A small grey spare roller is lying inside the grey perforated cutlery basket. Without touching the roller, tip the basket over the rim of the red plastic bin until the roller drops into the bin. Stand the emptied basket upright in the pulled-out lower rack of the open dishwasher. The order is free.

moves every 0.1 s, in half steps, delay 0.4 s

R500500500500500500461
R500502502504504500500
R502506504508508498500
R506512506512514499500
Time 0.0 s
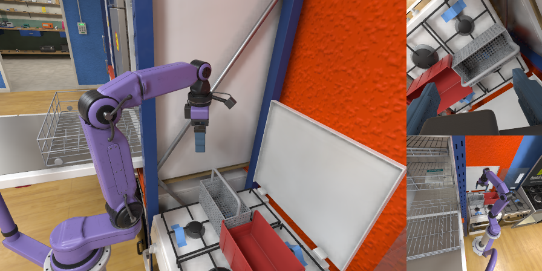C528 R506589407508599508501492600094e453545357

R508514506516518497500
R510516508520522495500
R511520511522526495500
R511522511522526495500
R512522509522528493500
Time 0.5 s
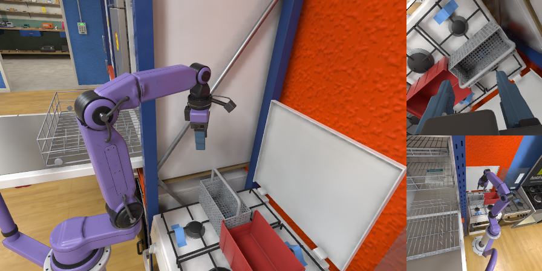C528 R507590408510599514509485598055e452546356

R514522509522530491500
R516524509520528491500
R516528509518528493500
R516532507516532493500
R518534507514534493500
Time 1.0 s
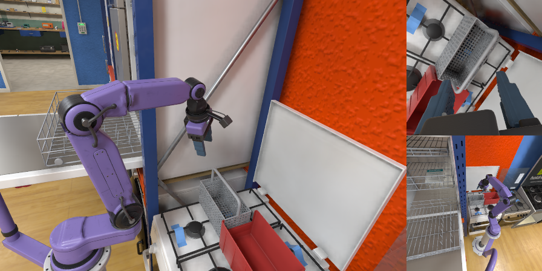C528 R510596410521593530531464588055e446547351

R522538505512534495500
R524546505510534494500
R524554505508534496500
R528560507508532498500
R534568508506532498500
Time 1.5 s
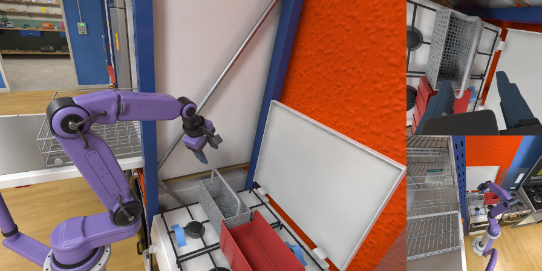C528 R515605412538585536552448568055e441548350

R534566508504528500500
R530558509504520502500
R520538509502512500500
R508516504
R502502500
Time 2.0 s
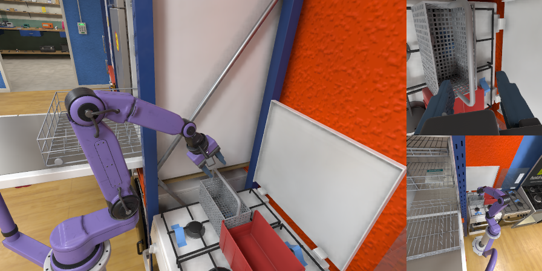C528 R523621414550582528568443545055e444546361

R500498498500500500500
hold
R500500500
R508514504500502502500
R520532509502508502500
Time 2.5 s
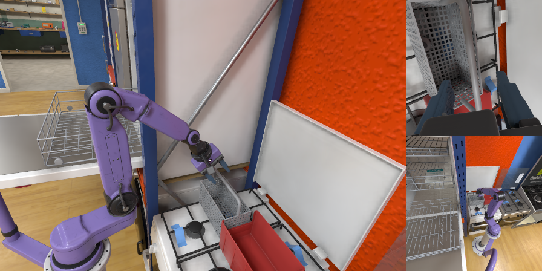C528 R527628415552582526572442539055e450545370

R529546511502510500500
R533552514502506500500
R529548513
R523536511500502500500
R514522507
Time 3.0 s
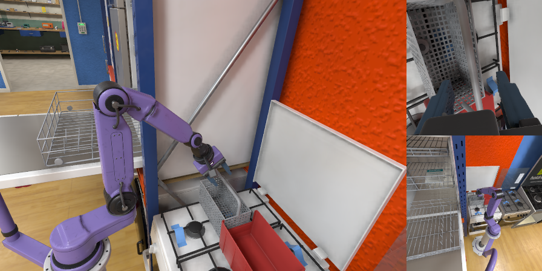C528 R529631416551582525573443537055e453545373

R506508502
hold
R500498500500500500460
R500500500500500500460
R500500500500500500460
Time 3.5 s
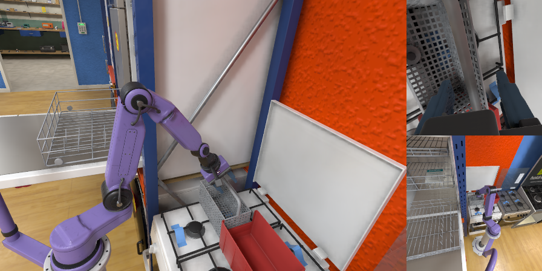C528 R536643419552582524575443534055e464548384

hold
R500500500500500500460
R500500500500500500484
R500500500
hold
hold
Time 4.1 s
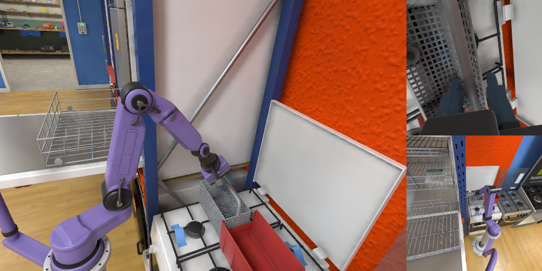C528 R536642419552582524575443534016e464548384

R498484502
R498464504502500502500
R502444504504502504500
R504434502508504506500
R508432496515506513500
R515436489521508519500
R519444481523508521500
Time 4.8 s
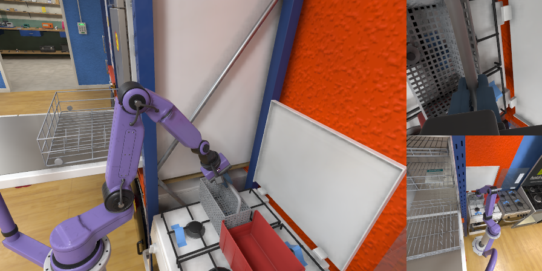C528 R535640420552582523575443534011e463547381

R521454475525506521500
R522462469527506519500e516500465
R524468467529508517500e513500475
R524474465529508515500e513500479
R522478463529506513500e515500481
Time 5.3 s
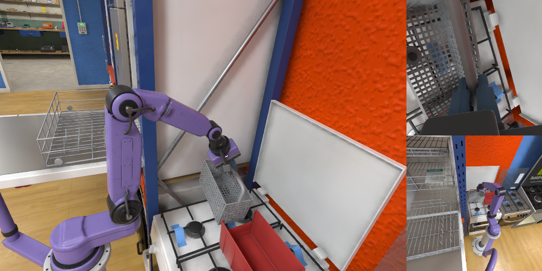C528 R538622418541585533585451521011e462545367

R522482465529506511500e517502483
R520486467527508511500e519502487
R517488471524506509500e516502493
R513492477520504505500e514502497
R507496486512504503500
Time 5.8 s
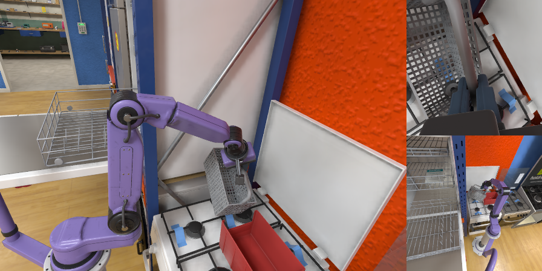C528 R544613409529579554593463504011e467546359

R500500496504502502500
R500500500
hold
R500498500502500502500
R504498490510502504500
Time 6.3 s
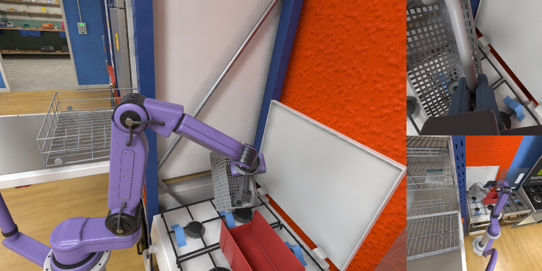C528 R548611402528568568595469493011e470546357

R511496477520504505500e518504495
R516498465526506507500e528506493
R518498459530506509500e535508486
R520500451533506512500e543512478
R521502447535508512500e549516476
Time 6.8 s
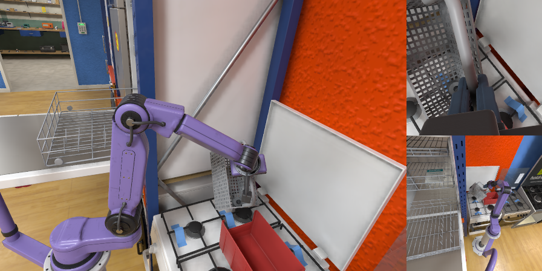C528 R548611401527568568595470492011e471546356

R521506445533510512500e549520472
R521508445533510512500e552524467
R519510443535508512500e552530463
R517512445535508512500e550536462
R517514449535510512500e546538460
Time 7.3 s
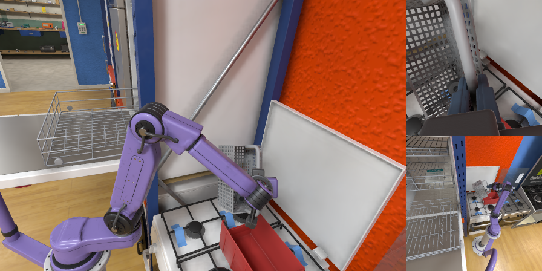C528 R554611389526547585596484479011e482549352

R516516451535510512500e542540458
R514516453536510510500e540544460
R512516459536510510500
R510516462536510510500
R508516464534510510500
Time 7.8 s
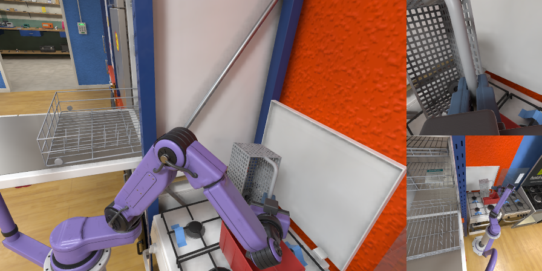C528 R559614374530520593595503468011e495558341

R505514472530508507500
R503510478526506505500e517534485
R503506486520504505500
R502504490516504505500
R500504492512502503500
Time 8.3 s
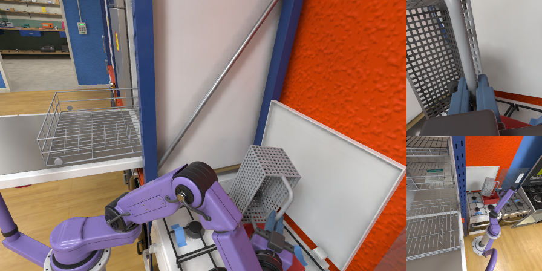C528 R562618363538494592591521464011e505569330

R500502494510502502500
R500502496510502502500
R500502496508502502500
hold
R500498500502500500500
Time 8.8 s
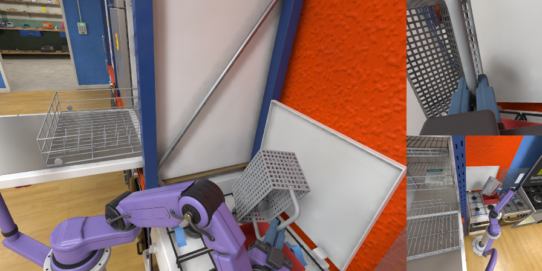C528 R562620358543477587588533465011e508576327

hold
hold
hold
hold
hold
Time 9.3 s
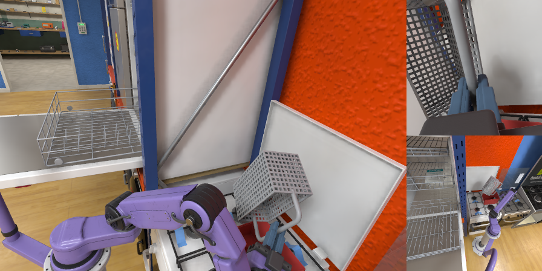C528 R562621357545474586587536465011e509577326

hold
hold
hold
hold
hold
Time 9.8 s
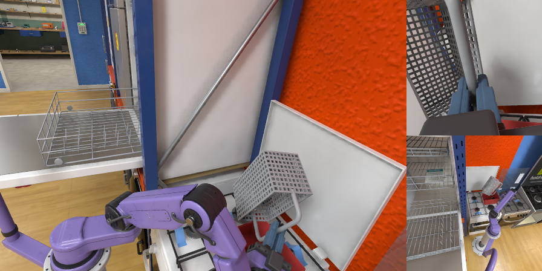C528 R562621357545474586587536466011e509577326

hold
hold
hold
hold
hold
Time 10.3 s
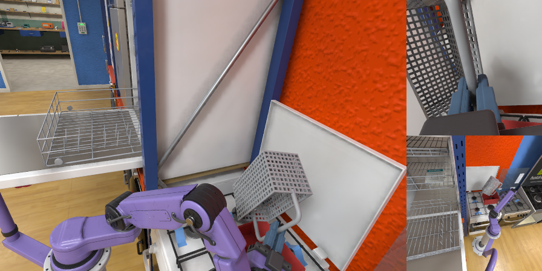C528 R562621357545474586587536466011e509577326

R492492504496496496500
R482482509488492493500
R471472515482488491500
R465468516481486489500
R459462518477484485500
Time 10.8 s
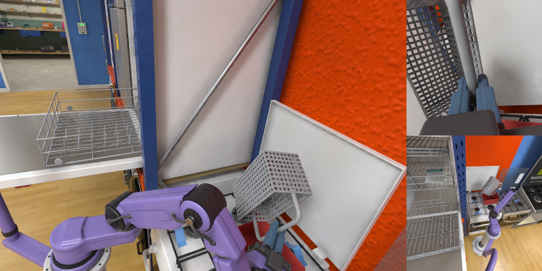C528 R562621357545474586587536466011e509577326

R457458520475484485500
R455458522473482485500
R453458522473482483500
R453458522475484483500
R453458522475484483500
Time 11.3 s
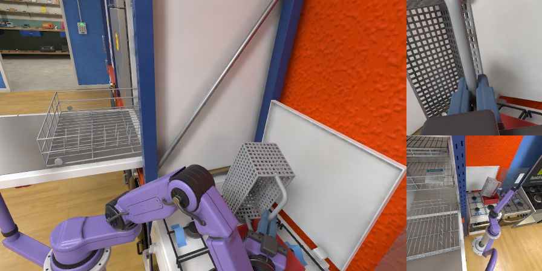C528 R554613361532487594593521471011e502567330

R453458522475482481500
R451460522475482481500
R451462520475484483500
R451462520475484483500
R451462520475484481500
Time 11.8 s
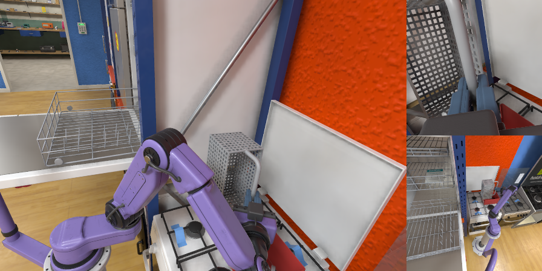C528 R541602367516510598599498484011e488555341

R449464520475484481500
R449466520475484481500
R449466520475484479500
R445466521477482479500
R443468521477482479500
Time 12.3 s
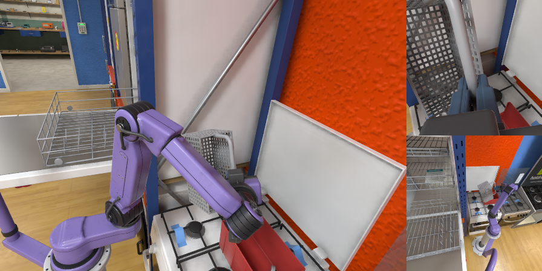C528 R528591373505534594598478503011e472547353

R443468523477482479500
R439466525477482479500
R435466527479480479500
R430466531481480477500
R424464534483478477500
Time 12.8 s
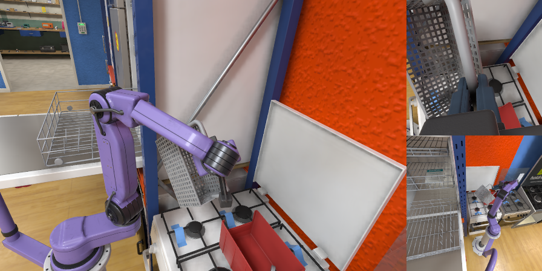C528 R515583378500555584590464523011e454545365

R420464538483478477500
R422466538487480479500e424532496
R424468534489482481500e429534468
R420468534491480484500e436532459
R414468540493478482500e440528449
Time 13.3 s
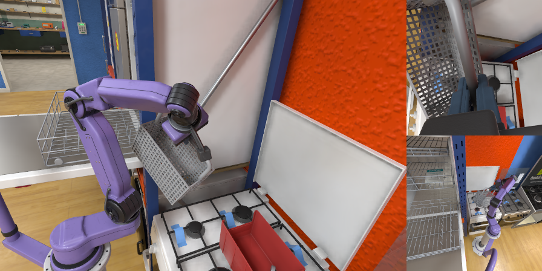C528 R494573386501573569572452550011e435549375

R408468542495478484500e447526433
R402468539497476486500e462520422
R400470535497476486500e478514419
R400474531499476488500e492510424
R403476527500476492500e499506442
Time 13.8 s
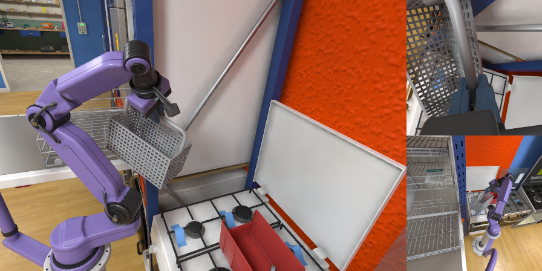C528 R472564397503580560551447568011e415558368

R405480523500476494500
R407484523500476496500
R411488524502478496500
R415490526502478498500
R420492532500480498500
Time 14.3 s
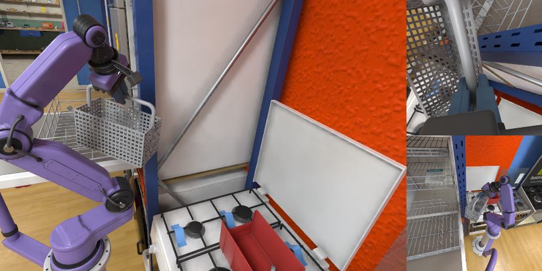C528 R445557406500582558528445578011e409562348

R428494542500480498500
R432496549500480496500e518472497
R433498563502480496500
R434498579502480494500
R441502591502480494500
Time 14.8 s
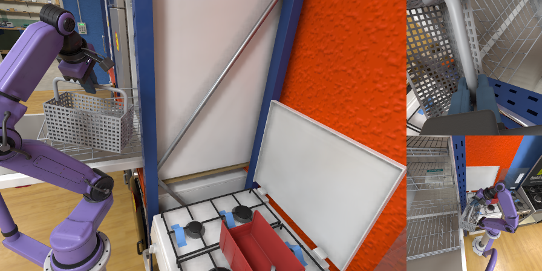C528 R421554414492582557509444582011e405560344

R447504598502482494500
R453506600504484494500
R457508600504486494500
R459510602504486496500
R459512602506486498500
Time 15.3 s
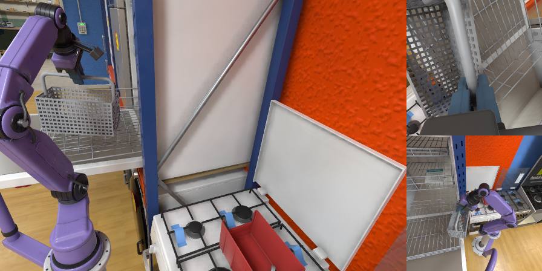C528 R404554433486582555491443582011e410551350

R461516602506486498500
R463520602504488498500
R463528600504488498500
R465538596504490500500
R474552589502492500500e482516575
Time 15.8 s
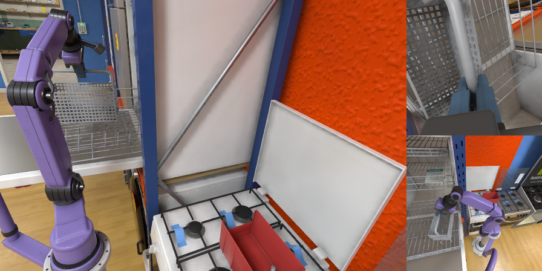C528 R391556461482581556477441578011e409545372

R480564581498492500500
R487574565
R494576546498498500500
R499568526496498500500
R501556514
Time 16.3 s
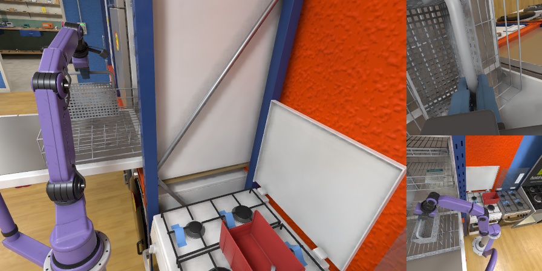C528 R381566487478580556468440573011e406547394

R502544508
R502534504
R502526500
R502520500
R502512500498500500500
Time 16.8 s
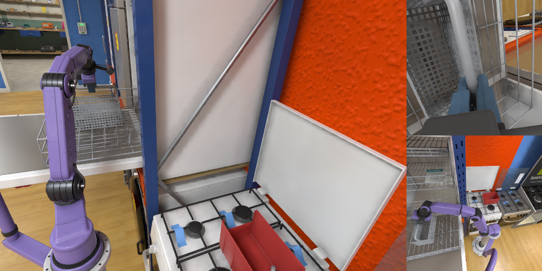C528 R379585499476581553466442574011e404550403

hold
hold
R502510498498500498539
hold
hold
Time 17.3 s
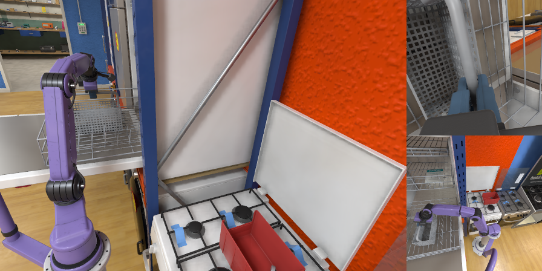C528 R379591499476581553467442574011e405550403

hold
hold
hold
R502492496
R507472484
R513452471500500500540
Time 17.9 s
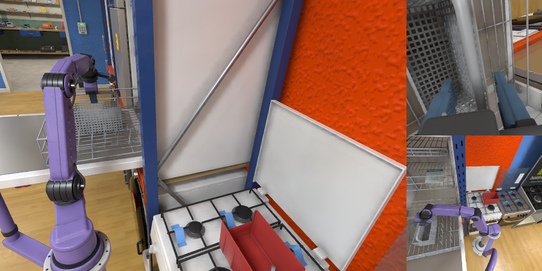C528 R379592499476582552466443574050e404550403

R518436461500500500540
R520424457498500500540
R522418455498500500540
R520422459500500500532
R516434465e501498488
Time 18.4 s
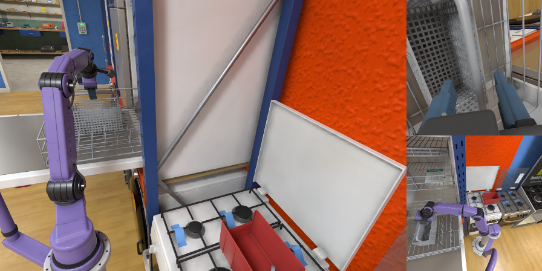C528 R381585494476582552466442574050e405549400

R509452474
R505476488
hold
R500500502
hold
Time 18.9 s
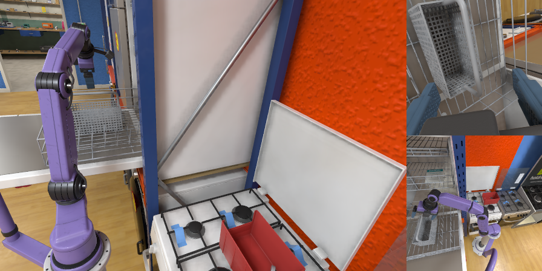C528 R386566484476582552466443575093e408547393

R500500500
hold
hold
hold
hold
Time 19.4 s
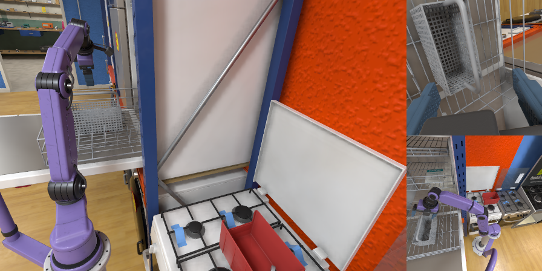C528 R386563483476582552466443575093e408547394

hold
hold
hold
hold
hold
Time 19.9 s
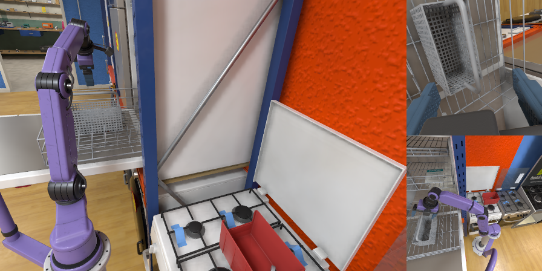C528 R386563483476582552466443575093e408547393

done
